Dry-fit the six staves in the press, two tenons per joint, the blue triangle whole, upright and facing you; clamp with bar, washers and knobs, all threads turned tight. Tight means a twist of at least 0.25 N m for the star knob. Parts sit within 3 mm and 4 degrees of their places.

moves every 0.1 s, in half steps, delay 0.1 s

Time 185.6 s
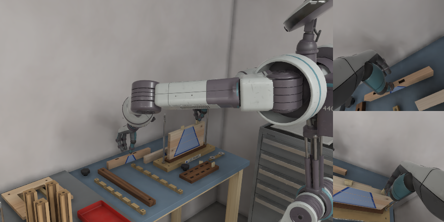C520 R550675702486598511449483584000t521549652i528564650m509554590e680606712 L454713673500600500572500431031t521468653i530416654m506416654e483601555

R503528500i498478487
R501528498500500497500i496478487
Ri497478487
Rt501510497i496484490
R500526500t500504499i498495497 L500500500500504500500
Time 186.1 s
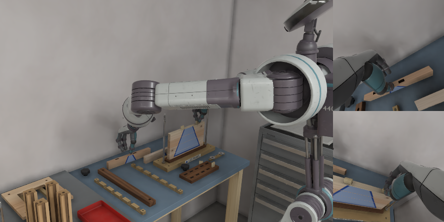C520 R550676702486598512449483584000t522549653i532561650m509554590e680607712 L454713673500600500572500431031t521468653i530416654m506416654e483602555

R500522500t500499500i500501500 L505502496500506500500
R501516498e496498502 L509502492500506500500
R502510501i500502501 L512502491500508500500e494490488
R502506501t502501499 L510502490500508500500
R500502500t502496499i499509503m500500501 L509502492500506500500
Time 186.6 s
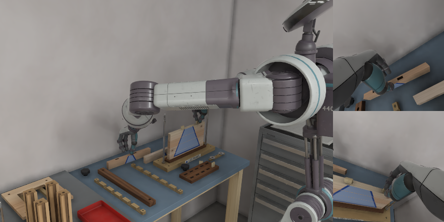C520 R550677702486598511449483584000t521546653i532562649m509554590e680606712 L456714671500600500569500428031t521468653i530416654m506416654e482601553

R500502500i499510504 L505502494
R500500500i498510503 L504502498500502500500
R500494500i500503501
R503490500t499497501i497503501m500500501
R510484493t499497501i496504502
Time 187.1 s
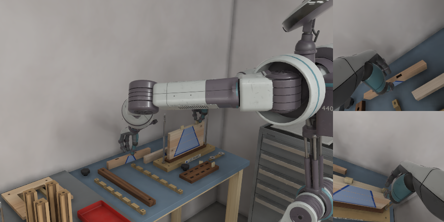C520 R550676702487599511449484584001t523542652i531573653m509554591e680606712 L457713670500600500567500425031t521468653i530416654m506416654e482600551

R522478484497500498500t499497501m500500502
R543478472496502495500i497502501
R563486460495502494500i497500500e537484498
R576500452493504492500i497500500e545486496
R577512450492504491500e545494494
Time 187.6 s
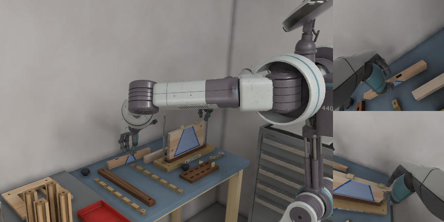C520 R559671697490599509449487585007t522539653i525577655m509554593e686603712 L457714670500600500567500425031t521468653i530416654m506416654e482600551

R569534454492502491500e537508490
R556556462492502491500e526518492
R542576471492502491500e513526492
R533578480492504491500e505526494
R522562487495502494500
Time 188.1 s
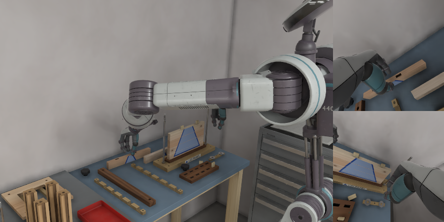C520 R576681686496600503451496587007t522539653i523578655m509554593e694606710 L457714670500600500567500425031t521468653i530416654m506416654e482601551

R514544491496502495500
R506522495
hold
hold
hold
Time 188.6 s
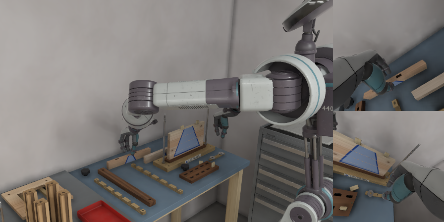C520 R579691684500600500452500588007t522539653i523578655m509554593e694609709 L457714670500600500567500425031t521468653i530416654m506416654e482600551

hold
L498516499
L496528499
L497536500
L496528502
L500520500
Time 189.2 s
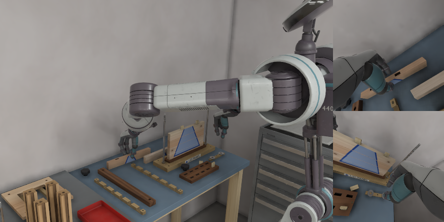C520 R579691684500600500452500588007t522539653i523578655m509554593e694609709 L457718670500600500567500425031t521468653i530416654m506416654e483604552

hold
hold
hold
hold
hold
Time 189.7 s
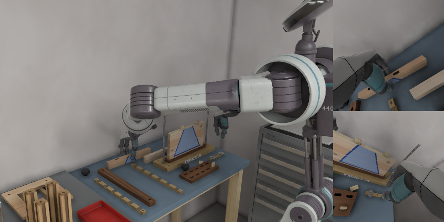C520 R579691684500600500452500588007t522539653i523578655m509554593e694609709 L457721670500600500567500425031t521468653i530416654m506416654e483605553

Lt500495500i500502500m500503500
Lt500494500i500506500m500506500
Lt500494500i500509500m500509500
Lt500495500i500504500m500505500
Lt500495500i500504500m500504500
Lt500494498i500502499m500501499
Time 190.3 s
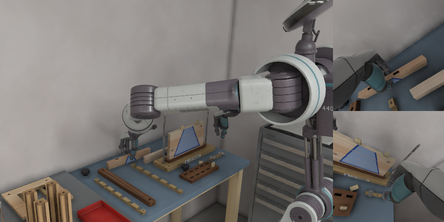C520 R579691684500600500452500588007t522539653i523578655m509554593e694609709 L457721670500600500567500425017t521462654i530424654m506424654e483605553

Lt502483494i500510496m500505497
Lt503473489i499517493m500509495
R498504493 L500492500t503472489i499518493m500510496e499488502
R493508482502498501500 L500478500t503472489i499518493
R488518463503498502500 L502454501i500519493
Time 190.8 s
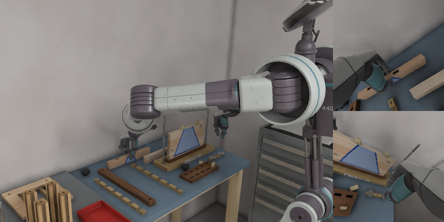C520 R579691683500600500452500588007t522539653i523578655m509554593e694610709 L457721670500600500567500425013t522458652i529425654m506425653e483605553

R480530443504498505500 L503432500
R474538425505496506500e440548497 L505410504m501510496e488442483
R471544416506496505500e426556492 L511396508e490434487
R471546416506496505500e424562485 L519392512498498499500e493434490
R472550421506496505500e430564480 L524392515e495438494
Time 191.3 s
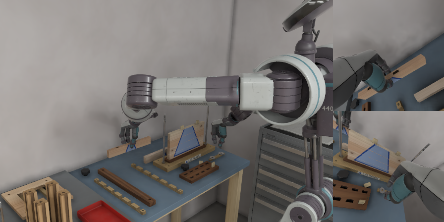C520 R573699668496600504450495586007t522539653i523578655m509554593e682620708 L458702671499600501567501425013t522458652i530425654m506425654e480593549

R477552438505496504500e443556480 L526390519e497438498
R486556459503498502500e462546481 L526390519e498440499
R493554480e482536484 L524390518e501440498
R499552492e494526488 L526390519500498500500e503440500
R501542498e499516492 L527390520e506442502
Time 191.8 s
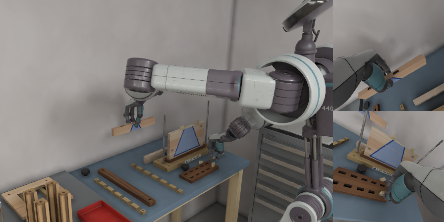C520 R568712654493599507448490585007t522539653i523578655m509554593e669633703 L464673675500600500567500426013t522458652i530425654m506425654e479577547

R500528500 L528392519e506446505
R500514500 L538406519498500499500e508450509
R500506500 L554430518498498499500e509460514
L576456519e510472523
L594478521e512480531
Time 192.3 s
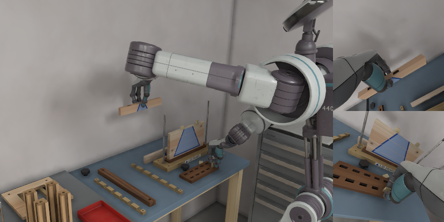C520 R568719654493599507448490585007t522539653i523578655m509554593e669636702 L473648680500600500569500427013t522458652i530425654m506425654e481564549

L608494523e514486541
L613500522e517490548
L612498521500498500500e520488550
L612500521e522490554
L612502521e525494556
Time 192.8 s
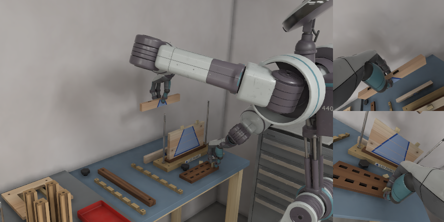C520 R568719654493599507448490585007t522539653i523578655m509554593e669636702 L500645686499600500569501428013t522458652i530425654m506425654e485560559

L610504520e528496559
L600514513498498499500e526500555
L584538501e520514547
L563562490e510530533
L543574480e503538520
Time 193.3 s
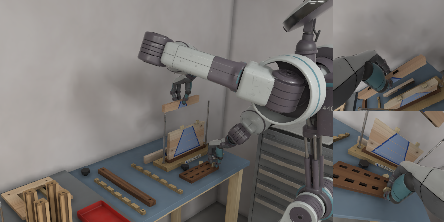C520 R569719654493600507448490585007t522539653i523578655m509554593e669636702 L527649690500600500570500429013t522458652i530425654m506425654e491560574

L528574476e500538510
L519558482e498532506
L510530490e500516503
hold
hold
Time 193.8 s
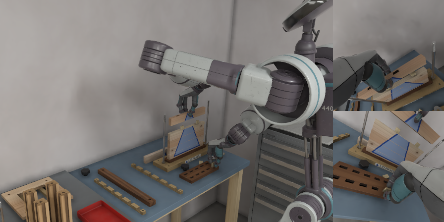C520 R568719654493599507448490585007t522539653i523578655m509554593e669636702 L534664685500600500570500429013t522458652i530425654m506425654e492568577

hold
hold
hold
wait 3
L498506499502500501500
L497512500
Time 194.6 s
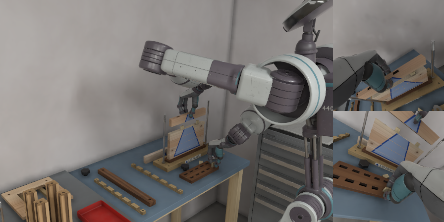C520 R568719654493599507448490585007t522539653i523578655m509554593e669636702 L535665685500600500570500429013t522458652i530425654m506425654e492568577

L497522500502500504500
L499526502
L500528500502500504500
L499524502
L500526500e502510507
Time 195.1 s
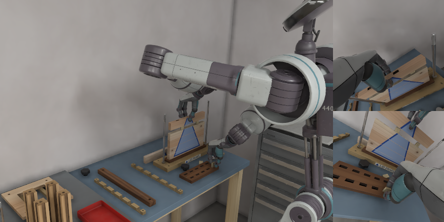C520 R568719654493599507448490585007t522539653i523578655m509554593e669636702 L534671685497600501570503429013t522458652i530425654m506424654e492572578

L500526500t502473489m500511495
L502520501
R500500500 L500514500
hold
hold
